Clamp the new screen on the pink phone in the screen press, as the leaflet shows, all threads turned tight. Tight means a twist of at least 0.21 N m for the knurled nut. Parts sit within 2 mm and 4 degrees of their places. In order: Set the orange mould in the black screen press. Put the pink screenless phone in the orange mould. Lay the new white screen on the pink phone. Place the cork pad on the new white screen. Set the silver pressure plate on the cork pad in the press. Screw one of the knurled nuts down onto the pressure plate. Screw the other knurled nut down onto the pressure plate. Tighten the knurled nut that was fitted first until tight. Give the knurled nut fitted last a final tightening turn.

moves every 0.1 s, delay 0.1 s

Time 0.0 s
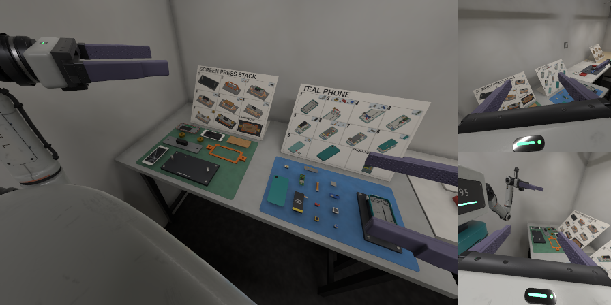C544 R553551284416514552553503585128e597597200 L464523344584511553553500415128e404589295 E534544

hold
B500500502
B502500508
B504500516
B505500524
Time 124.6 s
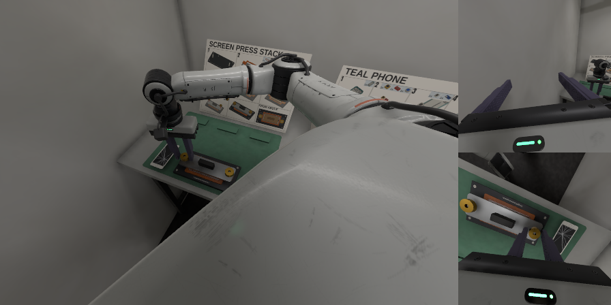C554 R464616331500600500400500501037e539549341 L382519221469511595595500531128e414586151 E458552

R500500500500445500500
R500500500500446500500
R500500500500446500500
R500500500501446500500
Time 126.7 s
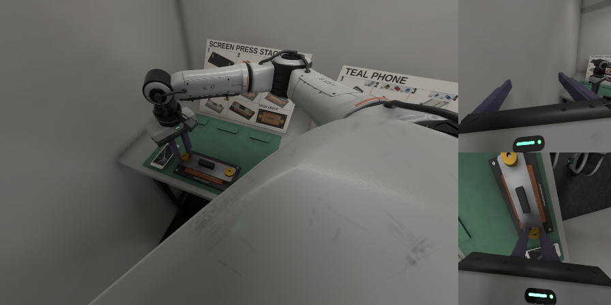C554 R464616331500600500420500440028e538547341 L382519221469511595595500531128e414586151 E458552

R500500501500555501500
R500500501501555501500
R500500501500555500500
R500500501500555500500
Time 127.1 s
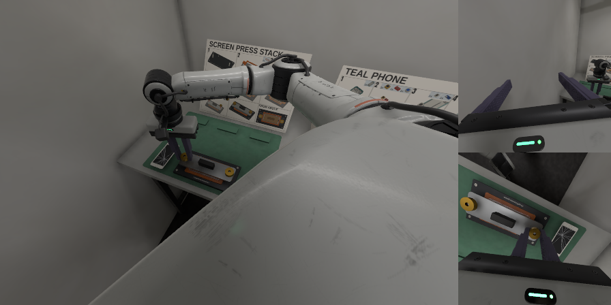C554 R464616331500600500404500529028e539550340 L382519221469511595595500531128e414586151 E458552

R499500501500554500500
R499500501500554500500
R499500501500555501500
R499500501500555501500
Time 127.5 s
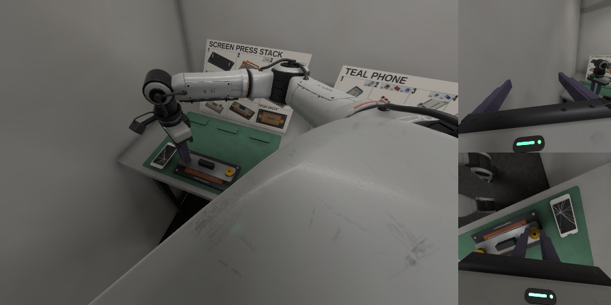C552 R466617334500600500457500590028e541553342 L384520223470511595595500531128e416587154 E458552

R499500501500555500500
R499500501501554500500
R499500501501554500500
R499500501500555501500
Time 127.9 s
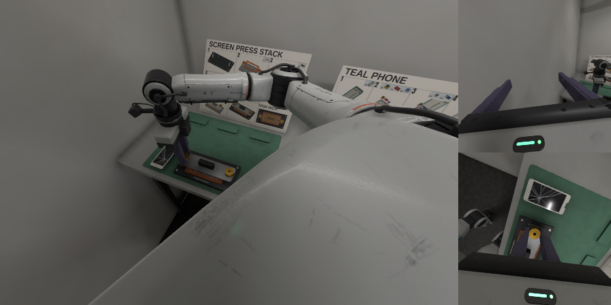C552 R466617334500600500537500593028e541556341 L384520223470511595595500531128e416587154 E458552

R499500501500555501500
R499500501500554500500
R499500501500554500500
R499500501501555500500e500503499
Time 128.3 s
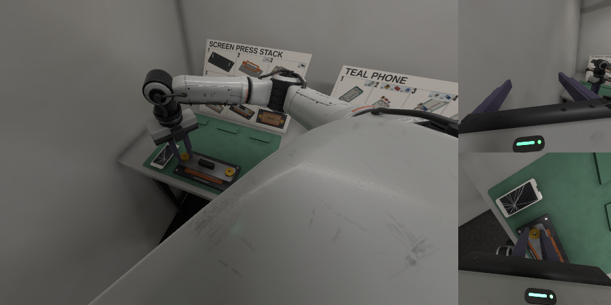C552 R466617334500600500589500545028e541558341 L384520223470511595595500531128e416587154 E458552

R499500501501555500500
R499500501501555500500
R500500501500555500500
R500500501500554501500
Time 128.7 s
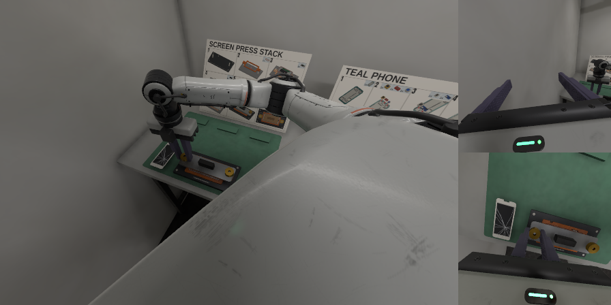C554 R464617331500600500593500464028e538559338 L382519221469511595595500531128e414586151 E458552

R500500501500554500500
R500500501500553500500
R500500501501536500500
R500500501501514500500
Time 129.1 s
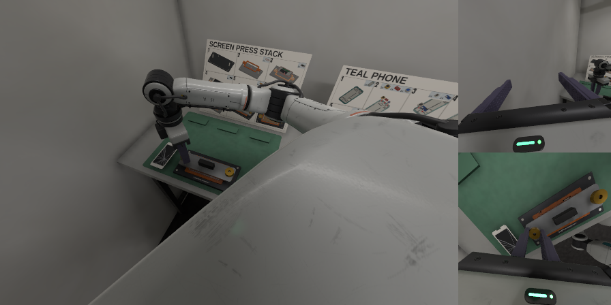C554 R464617331500600500541500409028e538563336 L382519221469511595595500531128e414586151 E458552

hold
hold
R500500501500500500510
R500500501500500500509
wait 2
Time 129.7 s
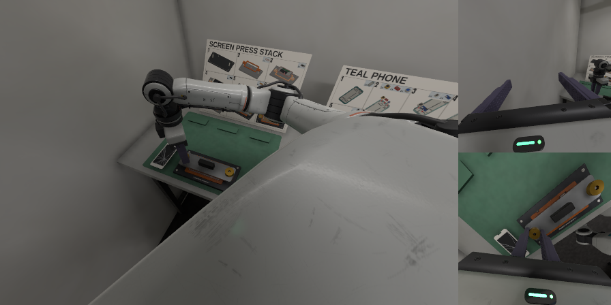C554 R464617331500600500535500407028e537563336 L382519221469511595595500531128e414586151 E458552

hold
hold
R500500500500491500500
R500500500500472500500
